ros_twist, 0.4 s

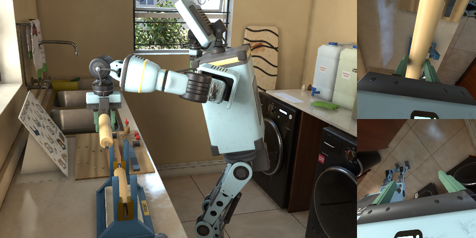R 249 -375 294, 0 0 -100, 0 -100 0, 110. L 337 660 261, 0 0 -100, -89 -46 0, 40. Base. Camera -174 1678 666, 23 -92 -31, -97 -25 3

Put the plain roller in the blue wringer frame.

right_twist: {linear: {x: 0.000, y: 0.000, z: 0.000}, angular: {x: 0.00, y: 0.00, z: 0.00}}
right_gripper: {position: 0.110}
left_twist: {linear: {x: -0.134, y: 0.200, z: 0.012}, angular: {x: 0.00, y: 0.00, z: 0.00}}
left_gripper: {position: 0.000}
cmd_vel: {linear: {x: 0.000, y: 0.000}, angular: {z: 0.000}}
